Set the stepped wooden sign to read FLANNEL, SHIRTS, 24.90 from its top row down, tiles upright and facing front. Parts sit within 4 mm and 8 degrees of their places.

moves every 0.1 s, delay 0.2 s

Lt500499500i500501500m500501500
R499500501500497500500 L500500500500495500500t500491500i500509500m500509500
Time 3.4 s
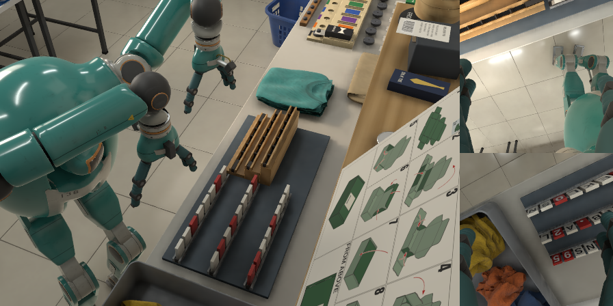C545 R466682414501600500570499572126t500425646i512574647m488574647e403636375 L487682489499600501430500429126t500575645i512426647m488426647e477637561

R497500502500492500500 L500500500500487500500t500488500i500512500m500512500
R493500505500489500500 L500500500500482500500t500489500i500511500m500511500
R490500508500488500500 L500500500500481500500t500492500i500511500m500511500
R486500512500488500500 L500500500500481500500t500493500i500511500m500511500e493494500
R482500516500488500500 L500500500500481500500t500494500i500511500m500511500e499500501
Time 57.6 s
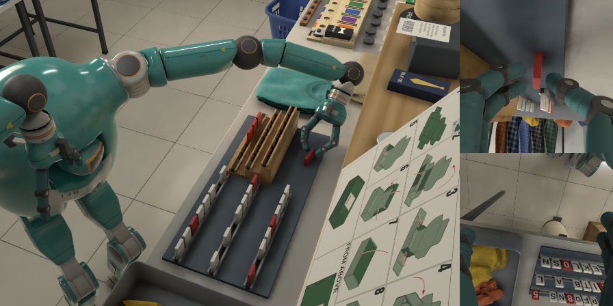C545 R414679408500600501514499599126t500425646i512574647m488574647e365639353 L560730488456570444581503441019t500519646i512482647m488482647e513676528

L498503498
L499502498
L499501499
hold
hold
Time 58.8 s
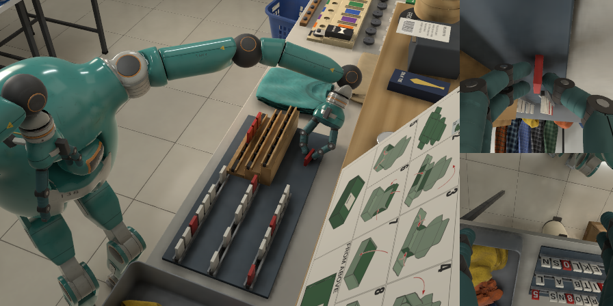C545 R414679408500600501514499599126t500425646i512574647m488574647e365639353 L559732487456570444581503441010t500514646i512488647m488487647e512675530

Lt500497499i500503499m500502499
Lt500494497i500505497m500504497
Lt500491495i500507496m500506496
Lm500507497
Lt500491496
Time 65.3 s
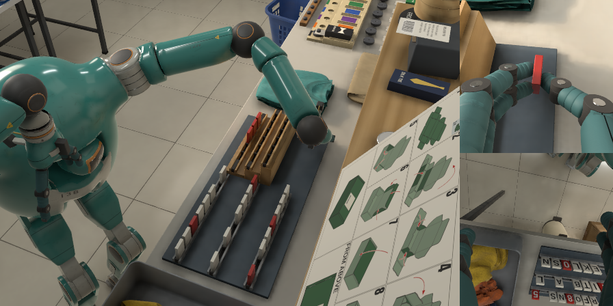C545 R414679408500600501514499599126t500425646i512574647m488574647e365639353 L562725495522570568594503467003t500511645i512491647m488490647e512658515

L500505499
L500502500
hold
hold
hold
L500501499
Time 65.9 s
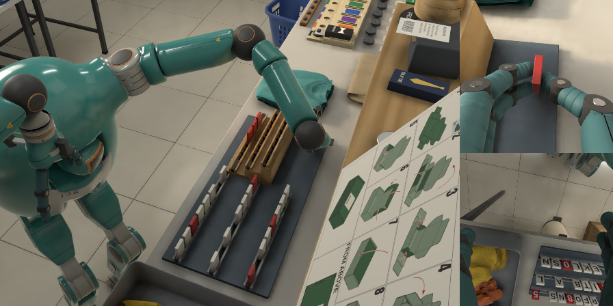C545 R414679408500600501514499599126t500425646i512574647m488574647e365639353 L562727495523569569594502467003t500511645i512491647m488490647e513659514

hold
L500502500
L501502500
L500502500
L500502500
hold
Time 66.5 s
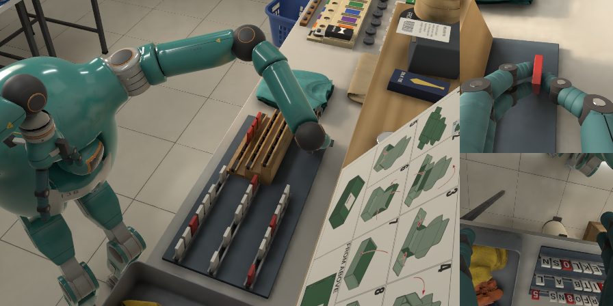C545 R414679408500600501514499599126t500425646i512574647m488574647e365639353 L562728495522569569594502467003t500511645i512491647m488490647e513660514

L500501500
L500502500
hold
L500502500
hold
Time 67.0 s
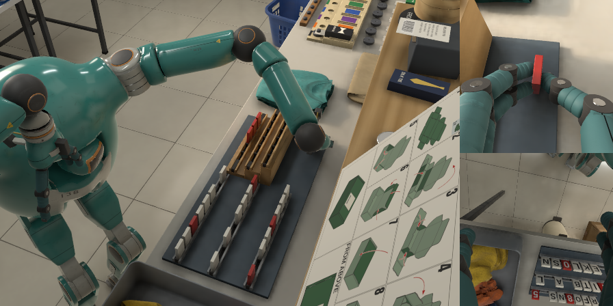C545 R414679408500600501514499599126t500425646i512574647m488574647e365639353 L562729495522569569594502467003t500511645i512491647m488490647e513660514

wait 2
Lt500496498i500504498m500503499
Lt500500501i500501500m500501500
Lt500501500i500498500m500498500
Lt500502500i500497500m500497500
Lt500503499i500496500m500496500
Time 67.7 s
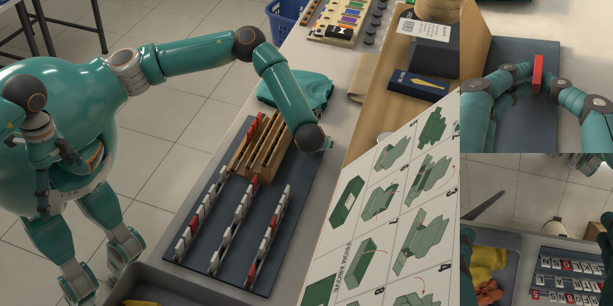C545 R414679408500600501514499599126t500425646i512574647m488574647e365639353 L562730495522569569594502467005t500512646i512491647m488490647e513660514

Lt500507500i500492500m500493500
Lt500506500
hold
hold
hold
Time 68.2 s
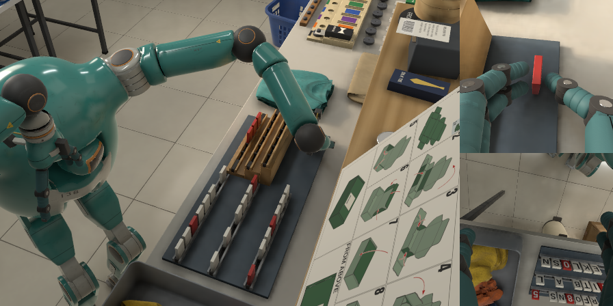C545 R414679408500600501514499599126t500425646i512574647m488574647e365639353 L562730495522569569594502467018t500519646i512483647m488483647e513660514

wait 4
L499496495
L497491490
L494484484
L493480480
L494482482
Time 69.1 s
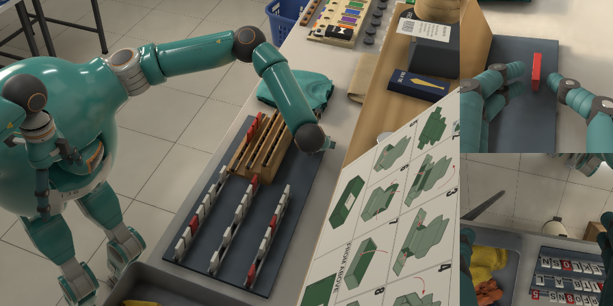C545 R414679408500600501514499599126t500425646i512574647m488574647e365639353 L562728493522569569594502467021t500520646i512481647m488482647e513660512

L496488487
L498494494
hold
hold
hold
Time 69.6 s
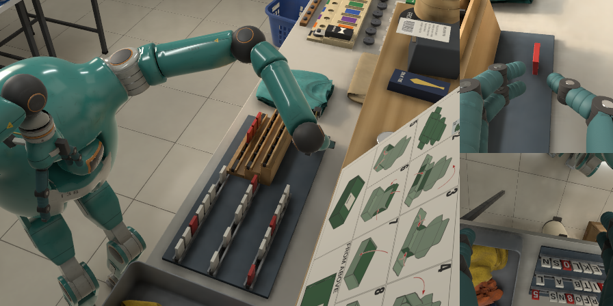C545 R414679408500600501514499599126t500425646i512574647m488574647e365639353 L559720485522569569594502467021t500520646i512481647m488482647e512657508

L501494500e499496499
L500488500499500501500e498493502
L500482501493500502500e497489511
L500480502487500504500
L500480503483501506500
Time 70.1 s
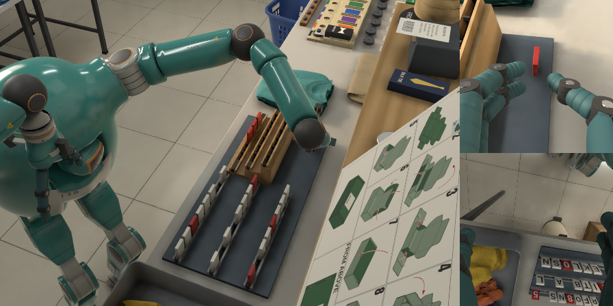C545 R414679408500600501514499599126t500425646i512574647m488574647e366639353 L559717485522570568594503467021t500520646i512481647m488482647e512656508

L501481503483501506500
L503484506483501506500
L504487511483501506500
L504489514483501506500
L504491514483501507500
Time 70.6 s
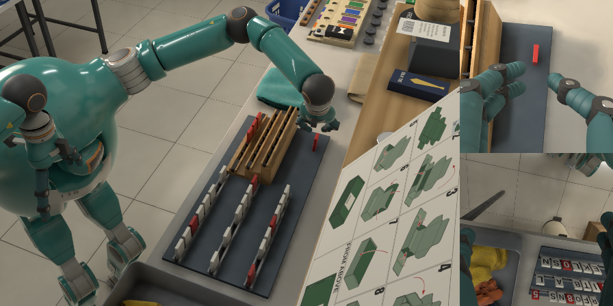C545 R414679408500600501514499599126t500425646i512574647m488574647e365639353 L560707487515589543594501465021t500520646i512481647m488482647e509651522

L505498515483501507500
L505504516483500506500
L505507517483500506500
L505509516484501506500
L504520511490501504500
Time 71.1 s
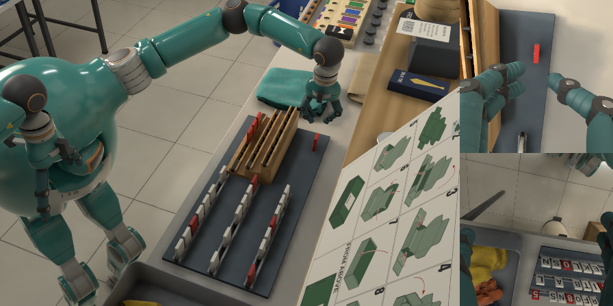C545 R414679408500600501514499599126t500425646i512574647m488574647e365639353 L562706494504599512593501464021t500520646i512481647m488482647e505653537

L502531505
L500529501
L500519500
L500509500
hold
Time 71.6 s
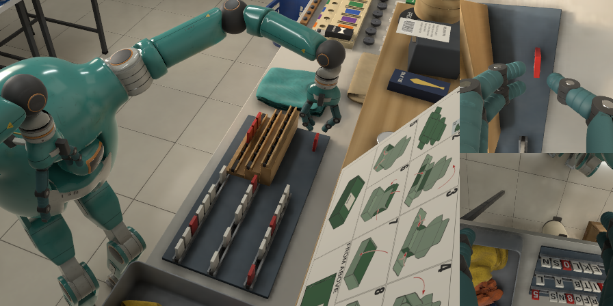C545 R414679408500600501514499599126t500425646i512574647m488574647e365639353 L563717497500600500593500463021t500520646i512481647m488482647e504656543

hold
L500508500
L500515500500500499500
L500518501
L501515500
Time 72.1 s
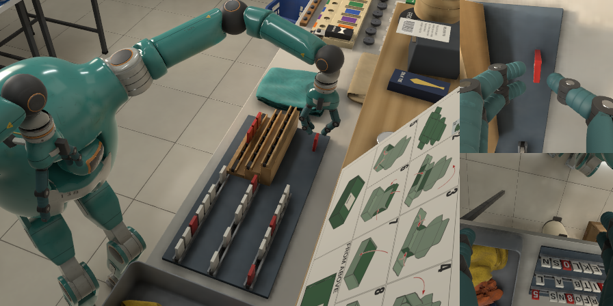C545 R414679408500600501514499599126t500425646i512574647m488574647e366639353 L563721498500600500593500463021t500520646i512481647m488482647e504657543

L500511500
L500506500
L500503500
hold
hold
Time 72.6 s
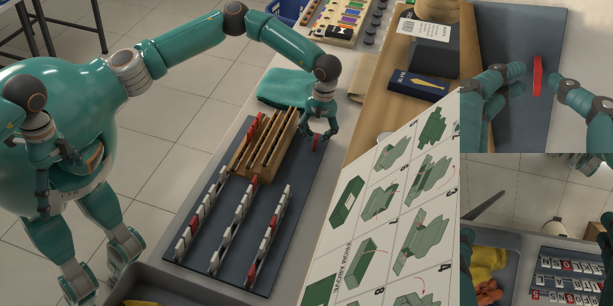C545 R414679408500600501514499599126t500425646i512574647m488574647e366639353 L563727498500600500593500463021t500520646i512481647m488482647e504658543

hold
Lt500494500i500506500m500506500
hold
Lt500494500i500506500m500506500
Lt500494500i500506500m500506500
Lt500494500i500506500m500506500
L500499501t500494500i500506500m500506500
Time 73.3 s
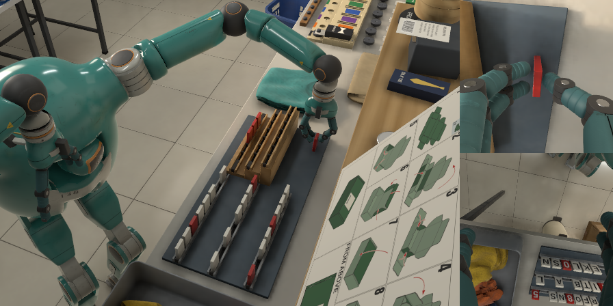C545 R414679408500600501514499599126t500425646i512574647m488574647e366639353 L563727498500600500593500463011t500514646i512486647m488487647e504658543

L500496501501499500500t500496498i500503498m500503498
L500492500t500490495i500508496m500508496
L500484499500500500500t500485492i500512494m500512494
L500479500t500484491i500513494m500513494
L500485500t500484492i500513494m500514494
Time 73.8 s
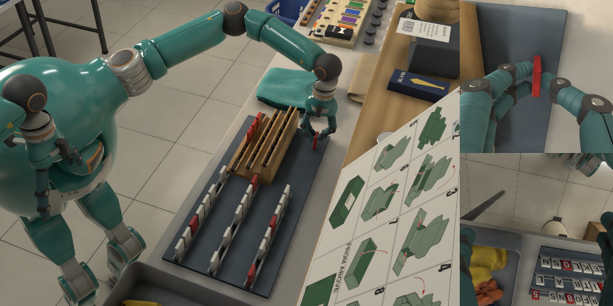C545 R414679408500600501514499599126t500425646i512574647m488574647e365639353 L563725498500600501593500464004t500511646i512490647m488490647e504658543

L500495500
hold
hold
L500494500
L500486500
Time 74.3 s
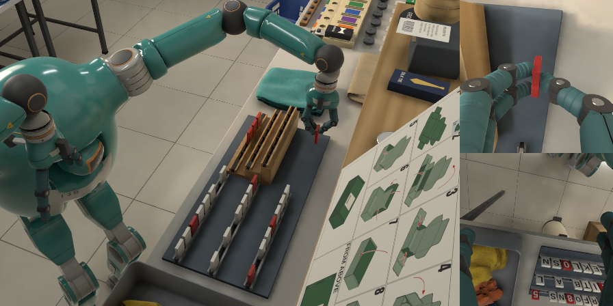C545 R414679408500600501514499599126t500425646i512574647m488574647e365639353 L563719498500600501593500464002t500510645i512490647m488490647e504657543

L500475500
L498467500
L491468499
L483476498500500501500
L471488497
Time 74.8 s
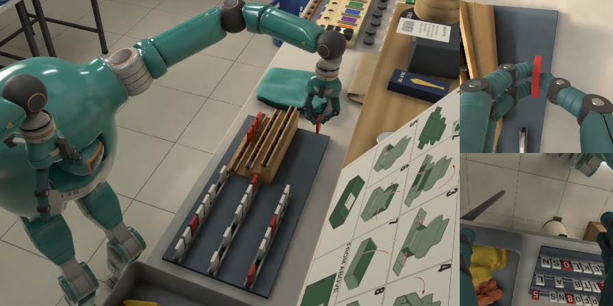C545 R414679408500600501514499599126t500425646i512574647m488574647e366639353 L563708498501600500593500463002t500510645i512490647m488490647e503656543

L463497496
L458501496500501501500
L458502496500501502500
L458502496
L458502496500500502500
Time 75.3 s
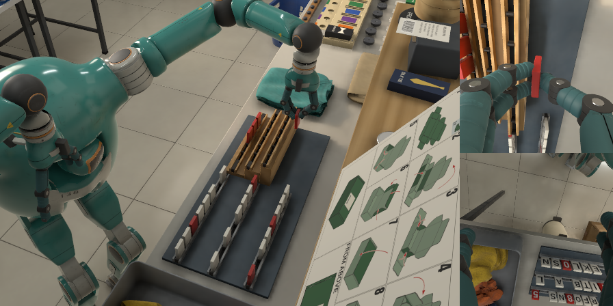C545 R414679408500600501514499599126t500425646i512574647m488574647e366639353 L545703496500600501593500463002t500510645i512490647m488490647e498656551

L458502496
L458502496e492507513
L460501496500500502500
L463501496
L471501498
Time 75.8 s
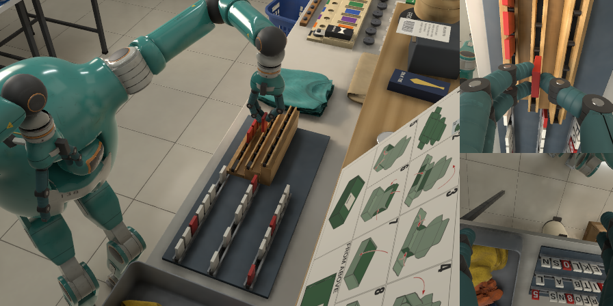C545 R414679408500600501514499599126t500425646i512574647m488574647e365639353 L522704494499600501593502463002t500510645i512490647m488490647e492658560

L481500499500501501500
L492500499
hold
L500500500500500501500
hold
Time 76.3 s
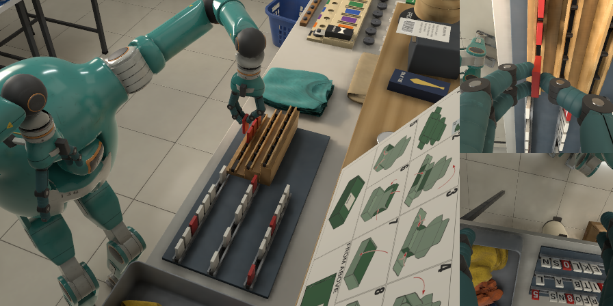C545 R414679408500600501514499599126t500425646i512574647m488574647e365639353 L511705493497600502592503462002t500510645i512490647m488490647e490659562

L500502500
L500509499
L500518499
L500524500
L499526500
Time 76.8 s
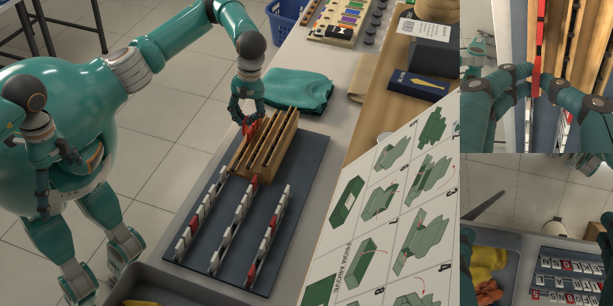C545 R414679408500600501514499599126t500425646i512574647m488574647e365639353 L511707493496600502592504462002t500510645i512490647m488490647e490659562

L499525500
L500522500
L500517500500501500500
L500513500
L500510500500500500500
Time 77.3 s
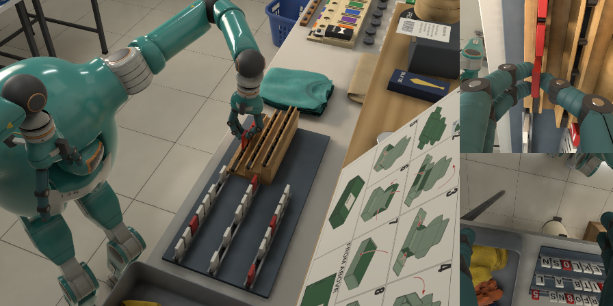C545 R414679408500600501514499599126t500425646i512574647m488574647e365639353 L511720493496600502592504462002t500510645i512490647m488490647e490659563

L500509500
L500506500
hold
hold
Lt500489495i500510496m500511495
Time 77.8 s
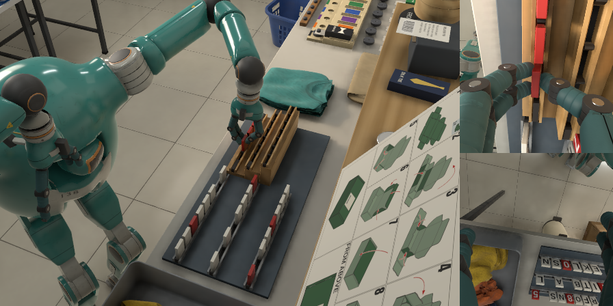C545 R414679408500600501514499599126t500425646i512574647m488574647e366639353 L511724493496600502592504462002t500510645i512490647m488490647e490659563

L500501500t500496499i500504499m500504499
Lt500501500i500499500m500499500
L499500500t500502500i500498500m500498500
Lt500503500i500497500m500497500
L500498500t500504500i500496500m500496500
